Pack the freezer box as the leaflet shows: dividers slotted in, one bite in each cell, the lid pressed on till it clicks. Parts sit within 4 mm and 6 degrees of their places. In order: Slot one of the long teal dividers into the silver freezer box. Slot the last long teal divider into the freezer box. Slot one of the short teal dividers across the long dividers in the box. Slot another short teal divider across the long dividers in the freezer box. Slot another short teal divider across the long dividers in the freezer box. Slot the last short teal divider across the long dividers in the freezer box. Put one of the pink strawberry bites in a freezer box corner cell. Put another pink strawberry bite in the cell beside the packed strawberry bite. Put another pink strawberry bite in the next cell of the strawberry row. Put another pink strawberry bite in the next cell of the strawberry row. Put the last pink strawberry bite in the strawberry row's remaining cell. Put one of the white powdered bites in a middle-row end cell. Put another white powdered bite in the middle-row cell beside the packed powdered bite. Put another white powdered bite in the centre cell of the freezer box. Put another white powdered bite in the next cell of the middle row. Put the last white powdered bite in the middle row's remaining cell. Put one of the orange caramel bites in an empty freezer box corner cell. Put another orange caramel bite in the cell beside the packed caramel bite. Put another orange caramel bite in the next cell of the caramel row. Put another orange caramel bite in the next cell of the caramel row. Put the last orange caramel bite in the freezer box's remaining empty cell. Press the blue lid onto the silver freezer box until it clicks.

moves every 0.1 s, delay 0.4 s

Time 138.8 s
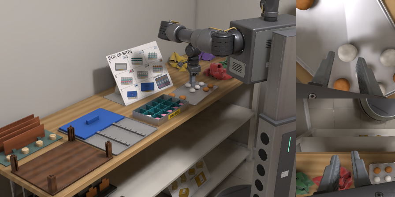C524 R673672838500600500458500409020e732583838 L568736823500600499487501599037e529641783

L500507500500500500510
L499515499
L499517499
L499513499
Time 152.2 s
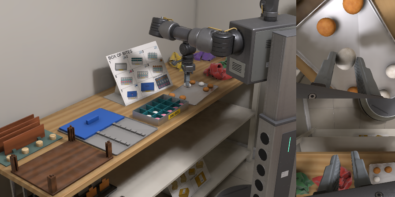C524 R673672838500600500458500409020e732582838 L556728808500600500487500599032e517634773

L466500452
L466500452
L467502452
L467504452
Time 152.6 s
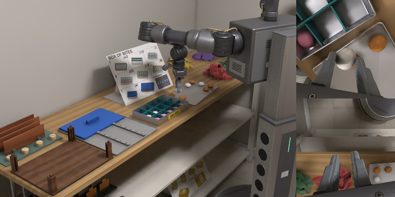C524 R672671838500600500458500409020e732582838 L542728788500600500487500599032e503634753

L469509456
L477514467
L485518479
L493512491
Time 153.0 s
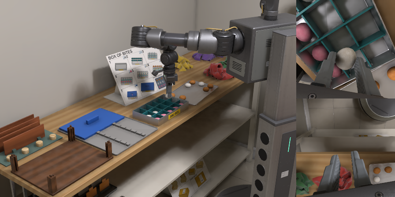C524 R673672838500600500458500409020e732582839 L528729768500600500487500599032e494634729

hold
L500500501
hold
hold
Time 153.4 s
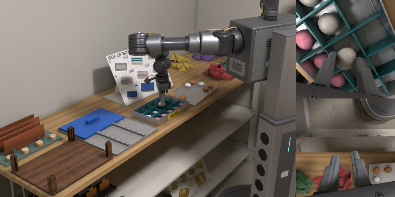C524 R673671838500600500458500409020e732582839 L520735755500600500487500599032e492638710

L500501500
L501503501
L501505501
L501506501
L500506500
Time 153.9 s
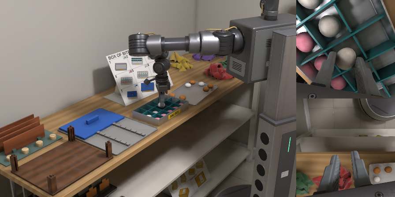C524 R673671838500600500458500409020e732582839 L519735755500600500487500599032e492638709

L500505500
L500505500
L500505500
L500506500
